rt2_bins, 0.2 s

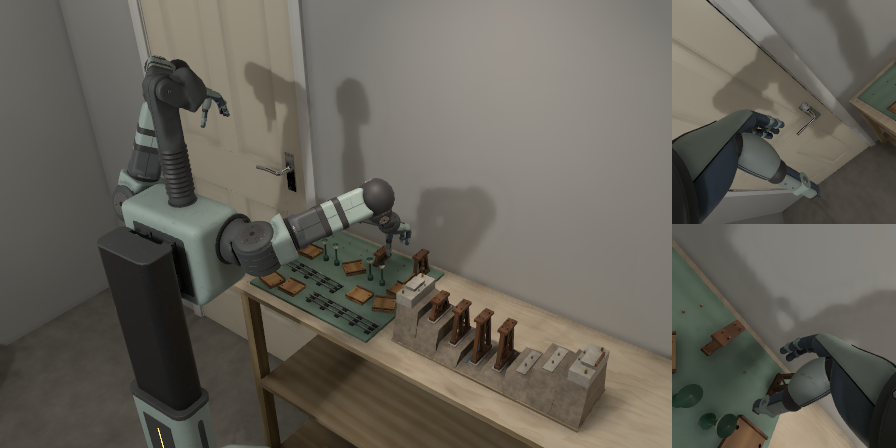R 612 -240 962, 0 0 -100, 100 -6 0, 70, tips 12 -2 104, 21 81 106, 5 80 105, -8 34 55. L 483 326 1309, 0 0 -100, -100 0 0, 81, tips 13 10 103, 18 -89 104, 3 -89 105, -11 -90 102. Base. Camera -822 -1152 2092, 67 53 -52, 59 -80 -6

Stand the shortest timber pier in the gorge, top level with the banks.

0 144 160 117 128 128 128 33 128 128 128 128 128 128 128 128 128 128 128 128 128 128 128 128 128 128 0 128 128 128 128 128 128 128 128 128 128 128 128 128 128 128
